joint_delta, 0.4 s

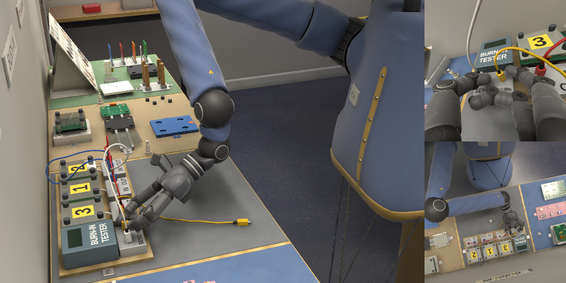R joints 115 10 -124 126 -50 -57 -69, 752 117 53, 81 31 -49, 14 -93 -35, 0, tips 0 -19 164, 15 30 179, -15 -25 119. Torso joints 567. Base. Camera 722 1133 720, -15 -89 -42, -98 18 -4

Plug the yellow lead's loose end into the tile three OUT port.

R549507527546438569580500t500500500i500500500m500500499 T502 B500500500
